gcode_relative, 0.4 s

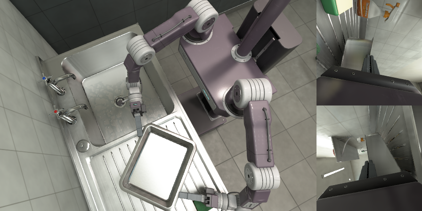R 490 107 122, 28 96 0, 1 0 -100, 2. L 438 425 123, 83 -55 0, 0 0 100, 2. Camera 473 276 1090, -12 -26 -96, -90 43 0

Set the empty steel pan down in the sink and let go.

T1 G91 G1 X0.2 Y4.1 Z-20.5 A0.0 B0.0 C0.0 S0.2
T2 G91 G1 X-2.2 Y3.5 Z-20.3 A0.0 B0.0 C0.0 S0.2
